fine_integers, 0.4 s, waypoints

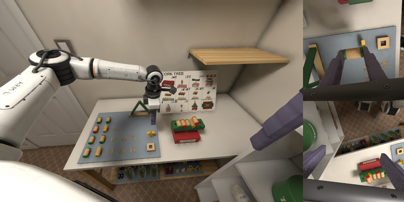R 310 -200 384, 0 0 -100, 0 100 0, 128. L 484 146 133, 0 0 -100, -91 -42 0, 43. Base. Head 20 41. Camera 149 29 570, 71 26 -66, 35 -94 0
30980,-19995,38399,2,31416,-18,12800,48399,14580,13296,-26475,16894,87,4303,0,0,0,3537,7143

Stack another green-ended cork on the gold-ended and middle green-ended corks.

30987,-20027,38384,3,31420,6,12800,52837,-877,16832,-26475,16911,10,3105,-20,3,-2,3537,7142
